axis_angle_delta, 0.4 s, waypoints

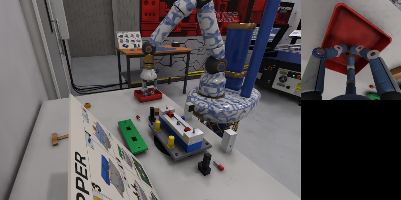R 347 -227 28, 0 0 -100, 29 96 0, 14, tips 0 -19 146, 6 4 146, -16 10 146. Base. Camera 899 411 394, -60 -67 -44, -75 66 2

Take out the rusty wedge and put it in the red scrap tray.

position: 0.0 0.0 0.0; gripper: 2.0; thumb: 0.0 -0.4 0.0; index: 0.2 0.1 0.0; middle: -0.2 0.1 0.0
base: 0.0 0.0 0.0
